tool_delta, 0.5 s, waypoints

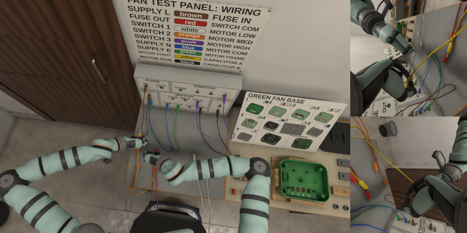R -98 985 212, 2 78 63, -99 -5 9, 0, tips 15 31 90, 17 46 91, 5 37 54. L -155 969 272, 11 78 61, -99 3 14, 1, tips 15 -29 90, 16 -48 91, 6 -38 52. Base. Camera 1146, 0 93 36, 100 0 0

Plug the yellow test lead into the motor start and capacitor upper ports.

R557501567501498494512t500492501i498511501m500499508 L500500500500500500499t501492497i501507496m500500500 B500500500
